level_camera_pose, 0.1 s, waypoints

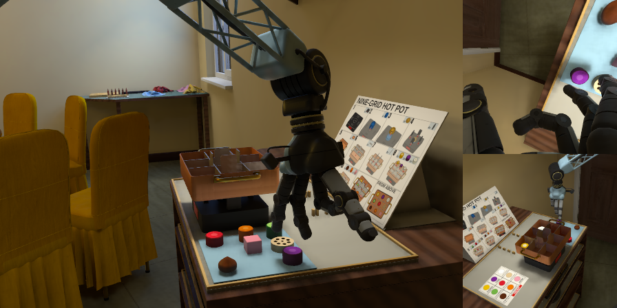R 150 321 756, 11 97 -22, -42 25 87, 151, tips 0 -117 161, 30 113 166, 0 58 178, -30 -25 119. Camera 424, -1 23 97, 100 4 0
R537580439511597478458525587151t500500500i500500500m500500500r500500500

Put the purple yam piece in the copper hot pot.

R537580439511597478458525587152i500502499m500501500
